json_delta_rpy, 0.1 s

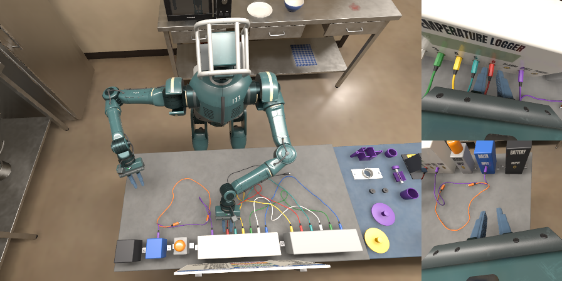R 412 -413 171, 61 19 -77, 29 -96 0, 22. L 623 -9 61, 65 -3 -75, -3 -100 2, 22. Base. Camera 703 -68 1159, -45 1 -89, 6 100 -2

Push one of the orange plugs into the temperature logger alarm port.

{"left": {"position": {"x": -18.0, "y": -9.3, "z": 9.9}, "rotation": {"roll": 0.4, "pitch": 1.5, "yaw": -6.3}}}
